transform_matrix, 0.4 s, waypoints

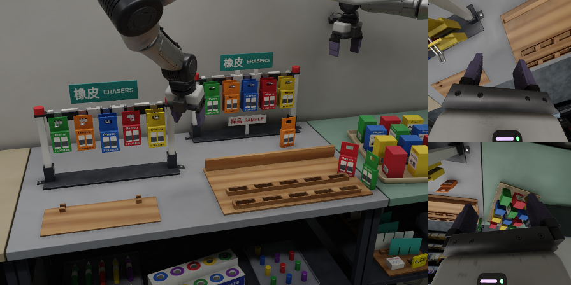R 431 -329 1155, 0 1 -100, 7 -100 -1, 94. L 281 362 1079, 23 -25 -94, -74 -67 -1, 60. Base. Camera -835 868 1583, 80 -42 -43, -46 -89 0
right matrix: 0.997 0.075 0.003 0.431 0.075 -0.997 0.007 -0.329 0.004 -0.007 -1.000 1.155; gripper: 0.094
left matrix: 0.630 -0.741 0.233 0.281 -0.698 -0.671 -0.248 0.362 0.341 -0.006 -0.940 1.079; gripper: 0.060
base: 0.000 0.000 0.000

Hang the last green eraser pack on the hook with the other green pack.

right matrix: 0.997 0.075 0.005 0.431 0.075 -0.997 0.007 -0.329 0.005 -0.006 -1.000 1.155
left matrix: 0.443 -0.881 0.164 0.211 -0.828 -0.473 -0.300 0.224 0.342 -0.003 -0.940 1.066
